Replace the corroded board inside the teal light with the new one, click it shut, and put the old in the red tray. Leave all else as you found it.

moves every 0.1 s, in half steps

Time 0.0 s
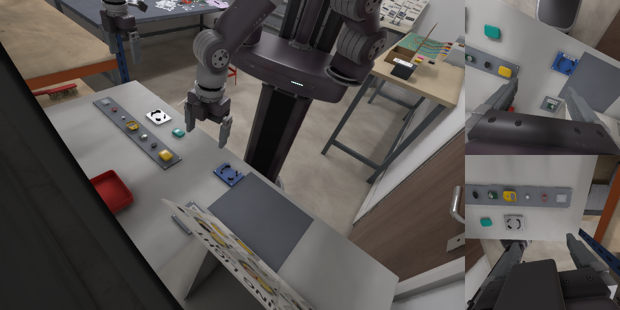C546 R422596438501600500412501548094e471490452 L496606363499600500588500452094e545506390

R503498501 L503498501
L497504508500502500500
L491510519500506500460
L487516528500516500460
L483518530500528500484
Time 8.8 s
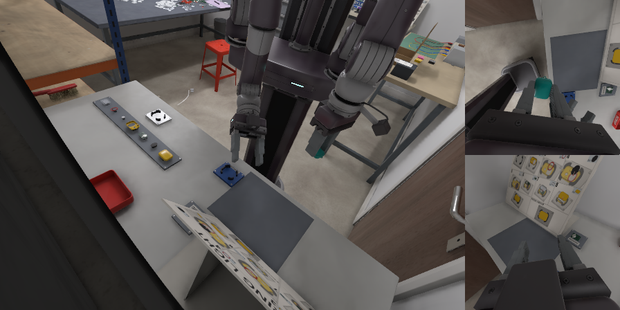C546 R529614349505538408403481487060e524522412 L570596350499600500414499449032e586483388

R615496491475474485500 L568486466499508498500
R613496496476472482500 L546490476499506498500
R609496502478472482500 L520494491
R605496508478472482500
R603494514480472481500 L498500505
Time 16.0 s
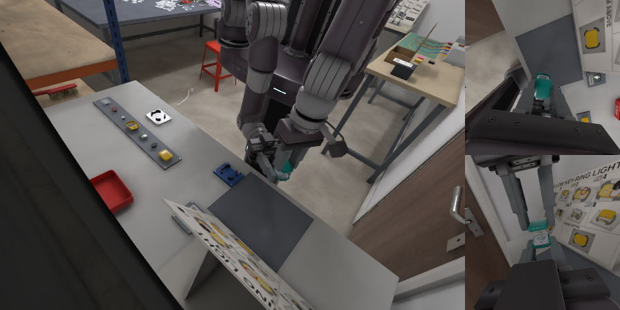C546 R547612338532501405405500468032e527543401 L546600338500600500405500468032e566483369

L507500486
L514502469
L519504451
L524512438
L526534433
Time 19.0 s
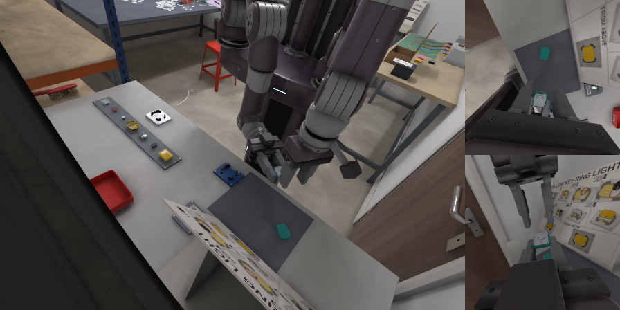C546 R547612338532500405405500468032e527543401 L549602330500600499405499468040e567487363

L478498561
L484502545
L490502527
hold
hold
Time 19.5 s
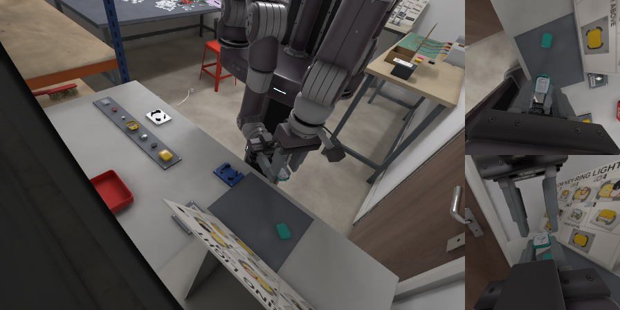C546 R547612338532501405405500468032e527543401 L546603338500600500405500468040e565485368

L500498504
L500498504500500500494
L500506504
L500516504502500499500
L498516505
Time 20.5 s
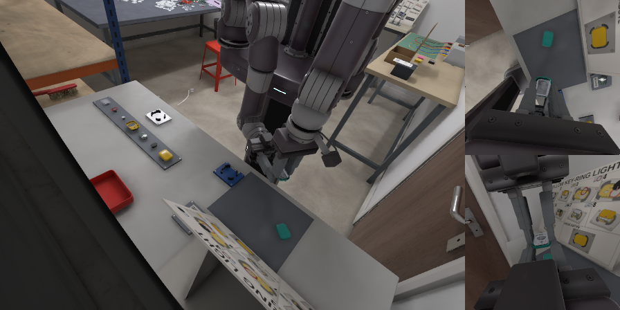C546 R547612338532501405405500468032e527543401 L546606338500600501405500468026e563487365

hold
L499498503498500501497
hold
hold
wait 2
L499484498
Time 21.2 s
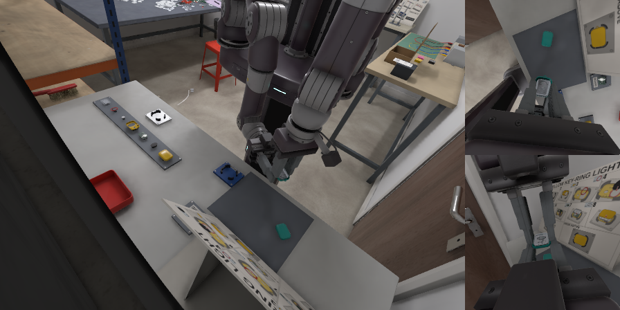C546 R547612338532501405405500468032e527543401 L546606338500600501405500468027e563487365

L498472490500496500500
L493472470500488500500
L489482448499480498500
L485500430499472498500
L483520422500466500500
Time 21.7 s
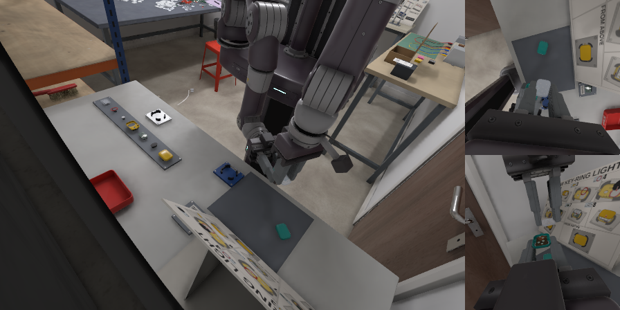C546 R547612338532501405405500468032e527543401 L544602327500600501410501456027e564488362

L485546434500466500500
L489570452497466499500
L493584470496466500500
L496590482496464500500
L496590486498466501500
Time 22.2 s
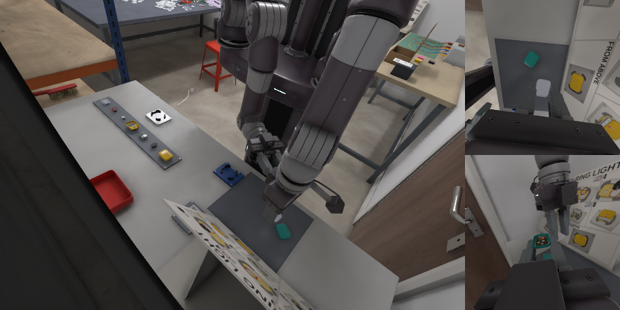C546 R547612338532501405405500468032e527543402 L542620315500600501429501430027e558504347

L497586488498468501500
L498576492498472501500
L498564496497476499500
L500548500497480499500
L499530503498486501510
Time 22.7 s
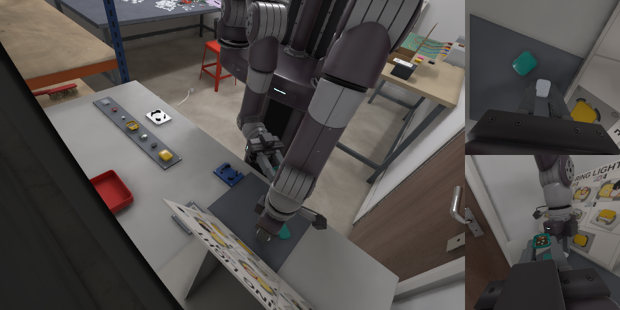C546 R547612338532501405405500468032e527543402 L541640312500600501448501415027e555520339

L500516504
hold
hold
hold
hold
L501484502500502500500
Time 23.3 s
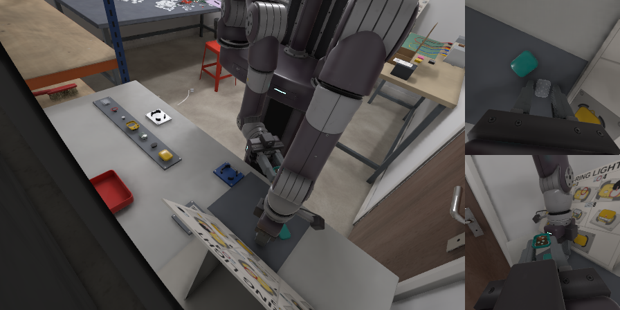C546 R547612338532501405405500468032e527543401 L541642312500600500451500413036e555521339

L501466502497506499500
L501444502492514497500
L502432504487522495507
L502424504483528492500
L502422504484530490500
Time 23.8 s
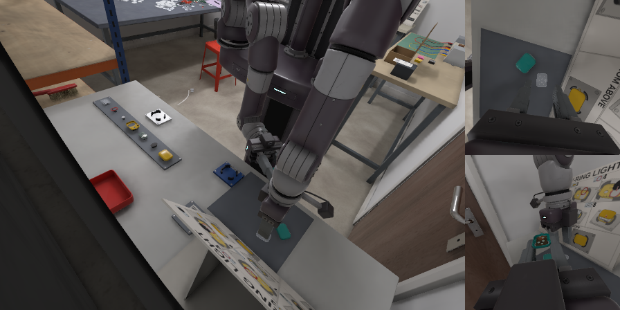C546 R547612338532500405405500468032e527543402 L541628312502600491438494422044e556509346

L502422504484530490500
L502422504486530489500
L504424509485530487500
L507426519485530487500
L513440538485528487500
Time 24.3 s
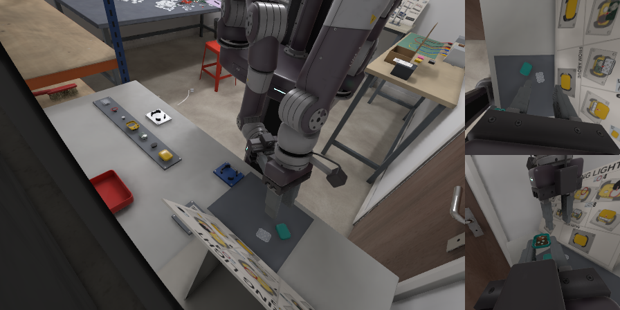C546 R547612338532500405405500468032e527543401 L542607314508597475418492443044e559494360

L519456555486528484500
L521478563486528484500
L522492565488526484500
L520500557489522485500
L514502544492518488500
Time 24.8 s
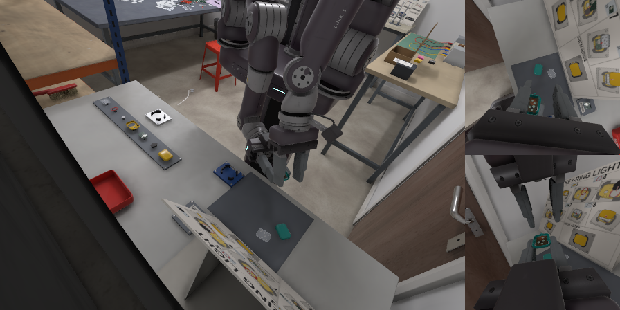C546 R547612338532500405405500468032e527543401 L548601328513591461406498465044e563489377

L507500525
L502500510
hold
hold
L499506503501500502460
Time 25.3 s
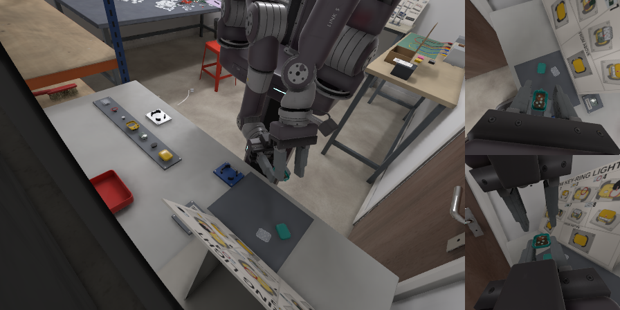C546 R547612338532501405405500468032e527543401 L548602331514590459405500469044e563489379

L501516502503500501460
L501516502503500501460
L499514503
L499508503
L500504504
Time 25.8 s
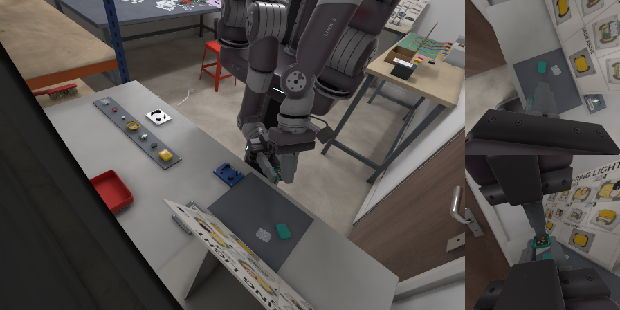C546 R547612338532501405405500468032e527543401 L549606331513591461405500469000e562491377

hold
L500502504
L498502505
L499502507
R500494500 L499502507503500501500
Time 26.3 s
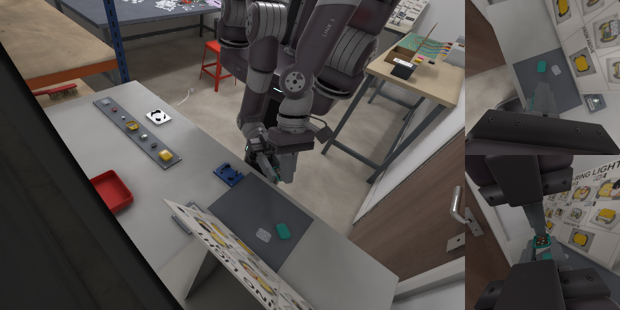C546 R547612338532501405405500468032e527543401 L548606332513591460405500469000e562492378

L499502507507500501500
L499502507510500502500
L499502507510500502500
L499500507
L499498507503498501500
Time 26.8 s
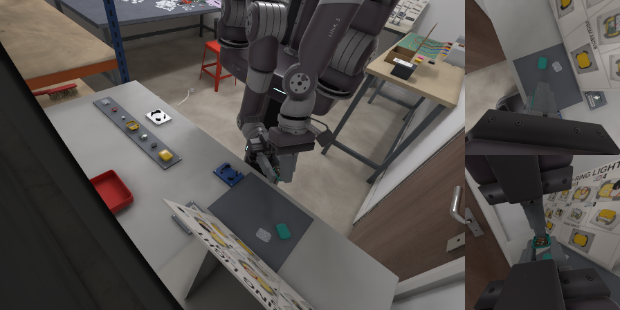C546 R547612337532501405405500468032e526543401 L548606332511593466405500469000e561490375

L499496507
L501498506
hold
hold
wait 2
L498496505
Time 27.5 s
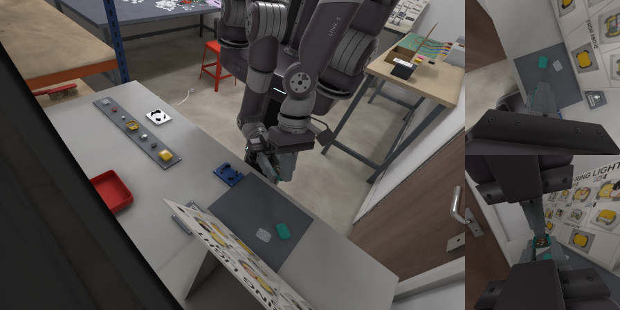C546 R547612337532501405405500468032e526543401 L548606333511594467405500468000e561490375

L496496511
L497496512
L497498512
hold
hold
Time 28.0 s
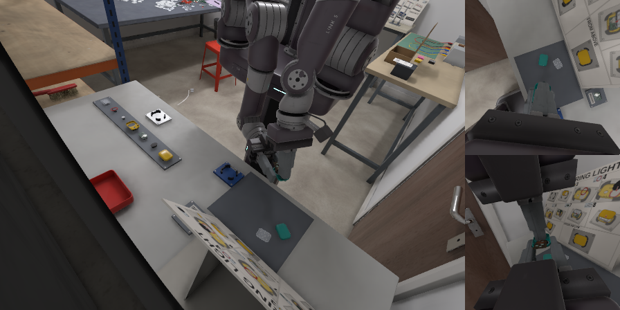C546 R547612338532501405405500468032e526543401 L547606335511594466405500468000e561490377

L501494502
L501488502503502501538
L497488512513500505500
L495492522526500508500
L491496524530500508500
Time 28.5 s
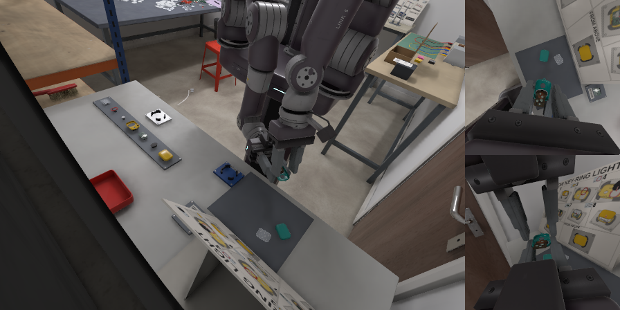C546 R547612338532500405405500468032e527543401 L547604337508597476405500468038e561486374

L491496524531500510500
L492496526529500511500
L491496524527500511500
L493496519519500509500
L495496509
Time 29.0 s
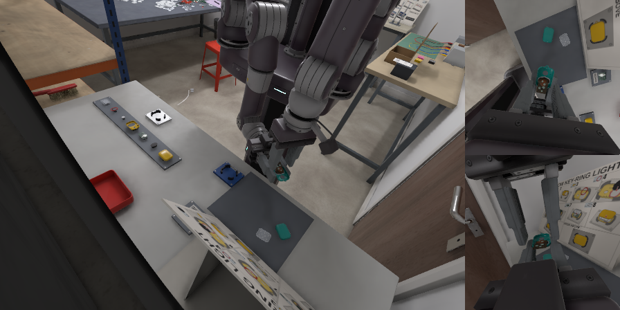C546 R547612337532501405405500468032e527543401 L545604342500600500405500468038e562483367

hold
hold
L499506507500508500490
L499514512500514500500
L499514512
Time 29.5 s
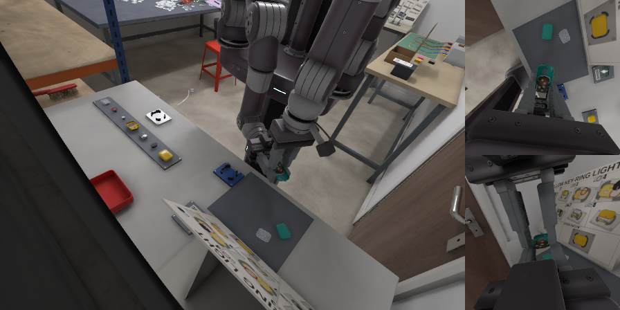C546 R547612337532501405405500468032e526543401 L545605343500600501404500473028e561484366

L499508507
hold
hold
L499498503500500500490
hold
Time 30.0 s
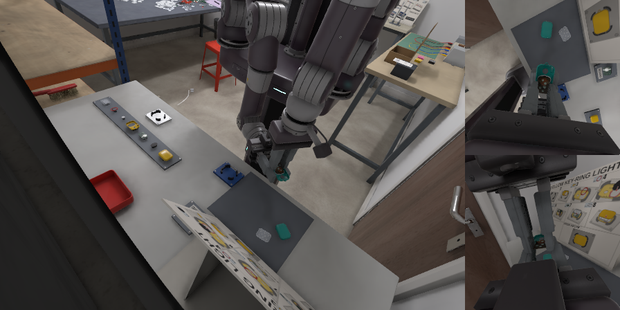C546 R547612337532501405405500468032e527543401 L544606344500600501403500474020e560485366

hold
hold
L497484499497498499497
L492472493497494499500
L479472474500484500500
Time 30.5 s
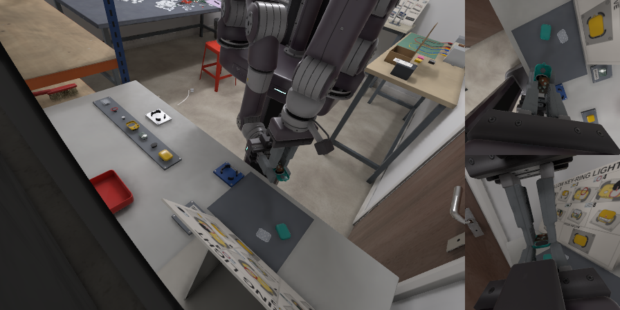C546 R547612337532500405405500468032e527543401 L543603342500600500404500471020e561483368

L466480456500474500500
L459494444500468500500
L455506442500466500500
L458524447500466500500
L462540456498466501500
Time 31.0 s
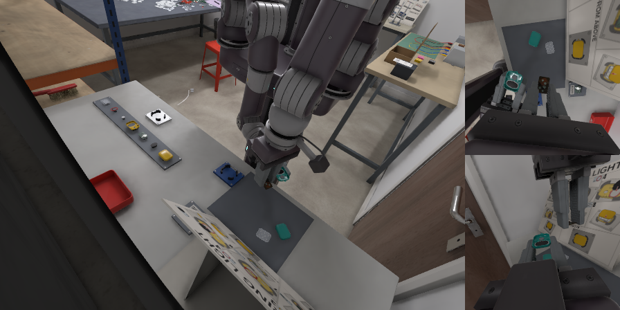C546 R547612337532501405405500468032e527543401 L532605327500600501417501445020e556489361

L470556470498464501500
L477566480498464501500
L483572488498466501500
L487576491498466501500
L489576494498464501500
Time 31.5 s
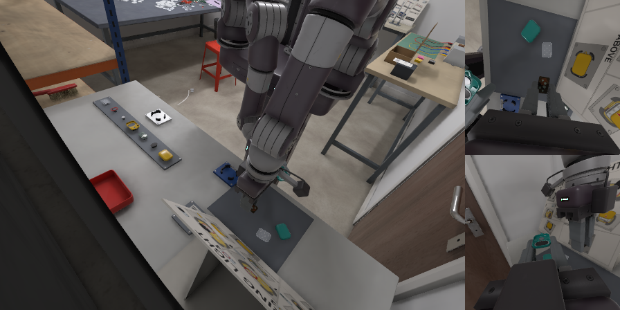C546 R547612337532501405405500468032e527543401 L527624322500600501439501421020e548504350

L489574494498464501500
L492570497497468499500
L495564498497472499500
L496548502498478501500
L499532503498484501510
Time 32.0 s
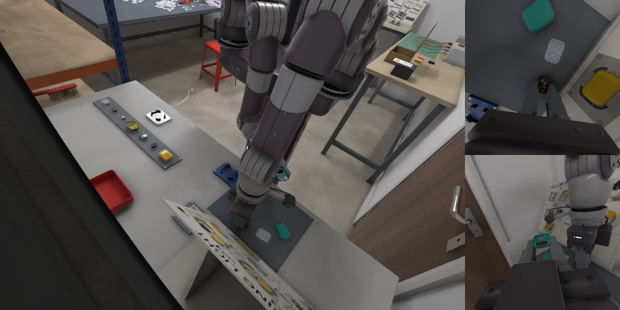C546 R547612337532501405405500468032e527543402 L526640321500600500461500408020e543519344

L500516504
L499504503
hold
hold
hold
L497480504500498500500
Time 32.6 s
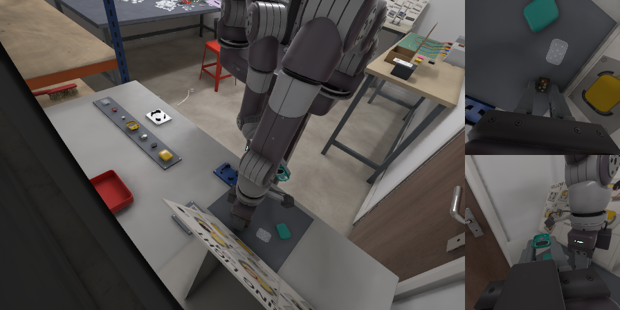C546 R547612337532501405405500468032e527543401 L526641321500600500463500407030e542520343

L494462505498494501514
L482448508495486504500
L470444512494476505500
L462450513492470506500
L458460515490466507500
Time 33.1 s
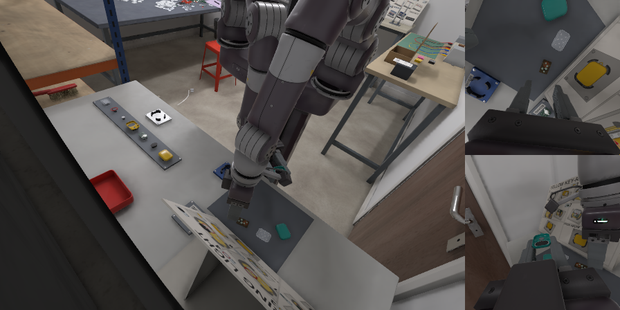C546 R547612338532500405405500468032e527543401 L519629323496600494482493402044e542510350

L456470514491464509500
L455478512492466511500
L455486512492466511500
L455488512491466513500
L454494510492466515500
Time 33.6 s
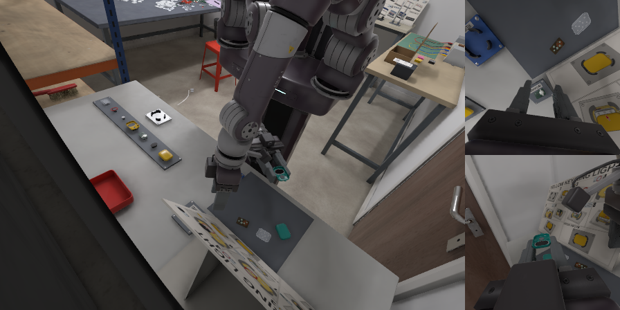C546 R547612337532501405405500468032e527543401 L507624326490598484514485402044e538507357

L456500510492468515500e479506516
L457506507491468518500e480512514
L458510504491468519500
L462518500493470523500
L471522494494470525500
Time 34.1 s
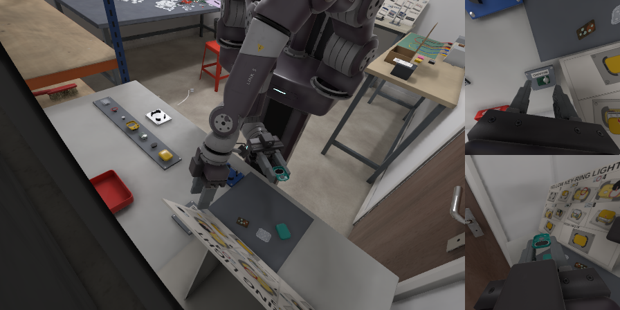C546 R547612337532500405405500468032e527543401 L495628326479594473544484412044e535512363

L481528491494472525500
L488528488494472525500
L493524486495472527500
L496520486497472526500
L498516490498472525500
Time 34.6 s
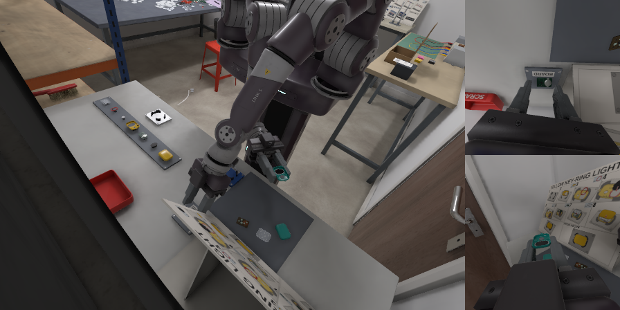C546 R547612337532501405405500468032e527543401 L493635322467587462567494426044e545529371

L498510492499472522500
L500504496500482515500
hold
L501498502
hold
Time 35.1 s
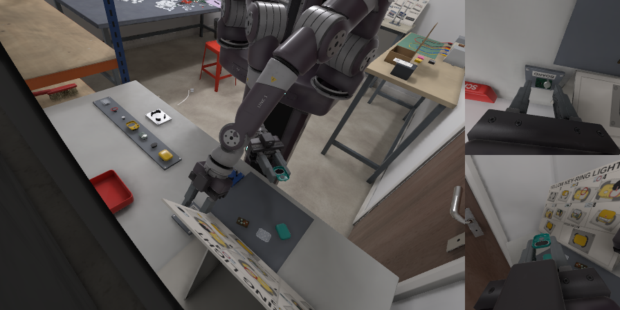C546 R547612337532501405405500468032e527543401 L493636321463584459575501434044e551536374

L501500502500500500496
L497504499503500496500
L495510494504500494500
L495510494
L496508497
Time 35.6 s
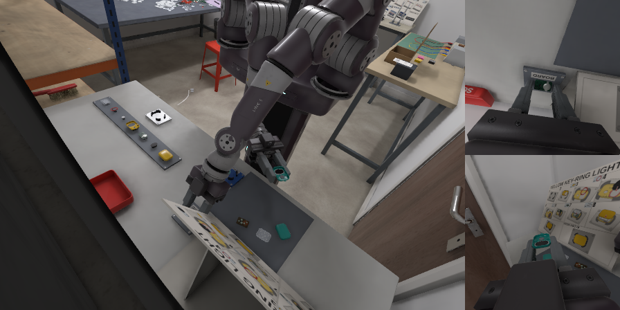C546 R547612337532501405405500468032e527543401 L492638320466585461575500434040e547536371

hold
hold
hold
L501498502500500500490
hold
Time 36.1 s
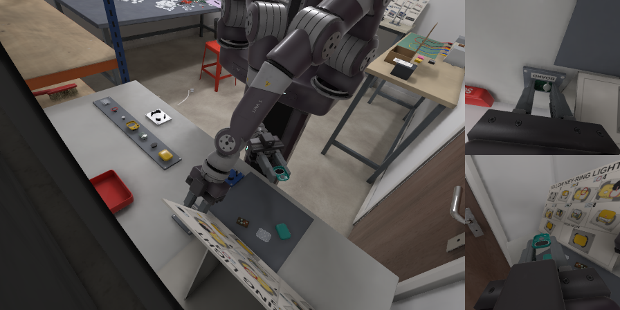C546 R547612338532501405405500468032e527543401 L492638320466585461575500434032e547537371

hold
L499498503500500500497
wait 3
L504484505
L506468508501502497500
L510450513506504493500
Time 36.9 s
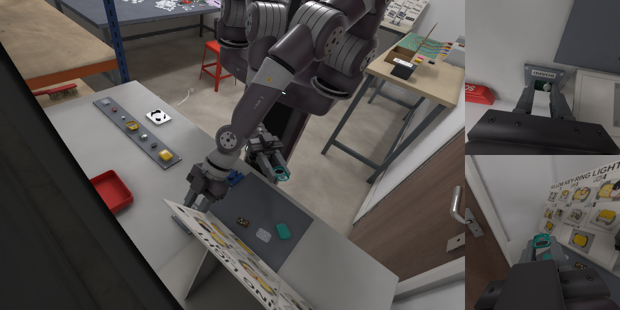C546 R547612337532500405405500468032e527543401 L492635321466586461575500433032e547533371

L517440517510508489500
L521446517512510488500
L521460517511510486500
L519468513511508486500
L521470512509508487500
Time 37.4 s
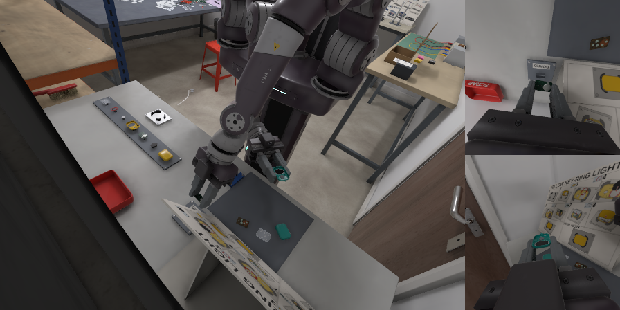C546 R547612337532501405405500468032e527543401 L497623324473592472569498428032e540511364

L518474511508508489500
L518482511507508492500
L525488511505506491500
L526488508505506491500
L520486510506506493500e510486498
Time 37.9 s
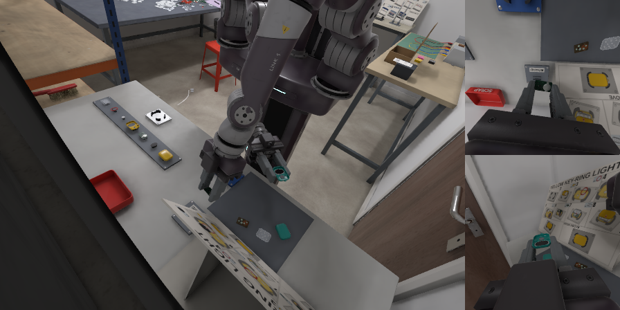C546 R547612338532500405405500468032e527543401 L502618326479595478564497423032e538501360

L516484510508506494500
L520482515508508494500
L539464517508516489500
L569454521512522483500
L588448523513524481500
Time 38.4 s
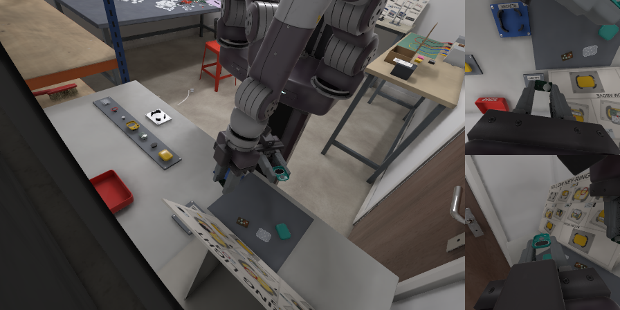C546 R547612338532501405405500468032e527543401 L512611329485598488555497416032e545494361

L597450523511526482500
L595460524510524484500
L586468524510522484500
L571480520509520487500
L556488516508518489500
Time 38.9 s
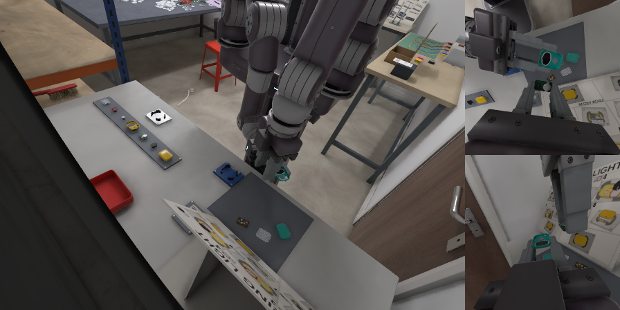C546 R547612337532501405405500468032e526543401 L535602334497600499536500407032e558485364

L534494511506510493500
L513496505502504495500
hold
hold
L512504507
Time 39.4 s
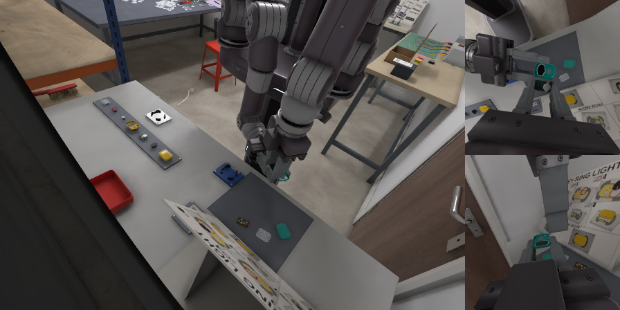C546 R547612337532501405405500468032e526543401 L539602335500600501531501405032e559484364

L525510511
L527516511
L523520511
L511516506
L504510503500500500510
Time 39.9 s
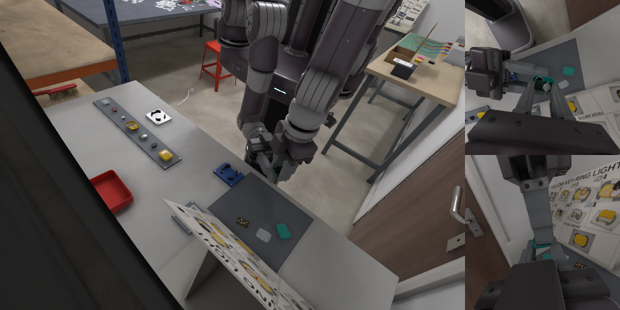C546 R547612337532501405405500468032e527543401 L545606337500600501531501405032e560486362

hold
hold
hold
hold
hold
L499484498500502500500
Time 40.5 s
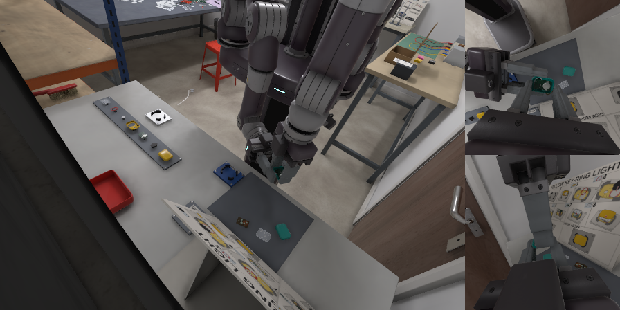C546 R547612338532501405405500468032e527543401 L545607337500600501531501405042e560486361

L498472492500506500500
L495472471500516500500
L492480449500526500500
L490496436500532500500
L491514434498534501500
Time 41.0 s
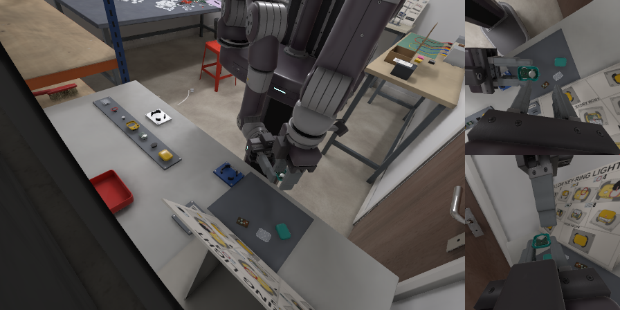C546 R547612338532501405405500468032e526543401 L544602327501600502514502401042e562486359

L492536444498534501500
L493552457498534501500
L495564471498534501500
L496570482498534501500
L497574488498534501500
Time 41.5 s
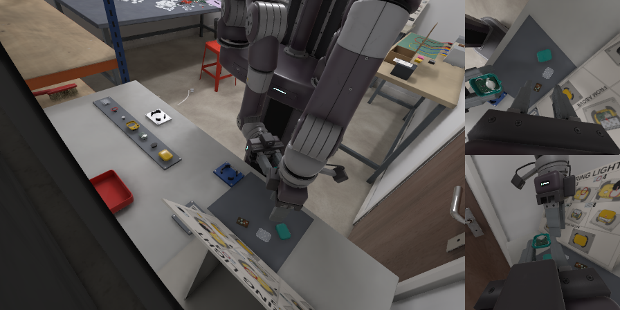C546 R547612337532501405405500468032e527543401 L542616315501600502483502402042e558499347

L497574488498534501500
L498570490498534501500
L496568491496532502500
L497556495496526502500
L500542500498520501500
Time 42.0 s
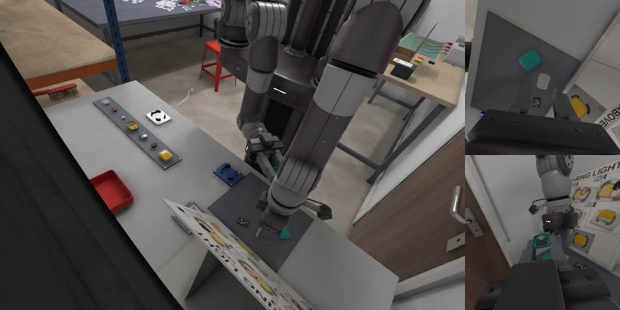C546 R547612337532501405405500468032e527543401 L541635312500600501455501411042e554514338

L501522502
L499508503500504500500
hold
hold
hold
